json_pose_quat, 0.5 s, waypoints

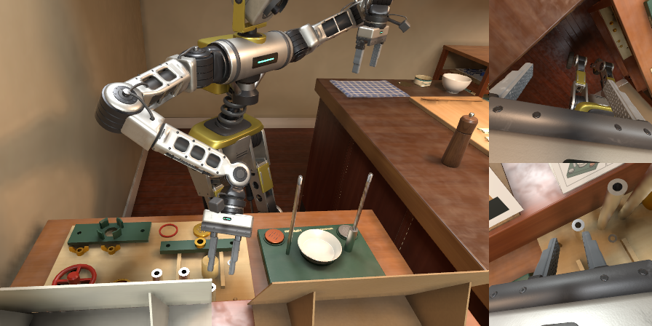R 412 -457 110, 39 -55 -74, -82 -58 0, 36. L 318 256 411, 0 0 -100, 0 -100 0, 110. Base. Camera 775 -802 703, -57 63 -54, 72 69 5
{"right": {"position": [0.412, -0.457, 0.110], "rotation": [0.165, 0.829, -0.429, 0.318], "gripper": 0.036}, "left": {"position": [0.318, 0.256, 0.411], "rotation": [0.001, 1.000, 0.001, 0.000], "gripper": 0.110}, "base": [0.000, 0.000, 0.000]}

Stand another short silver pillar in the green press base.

{"right": {"position": [0.420, -0.495, 0.106], "rotation": [0.164, 0.829, -0.429, 0.319]}}
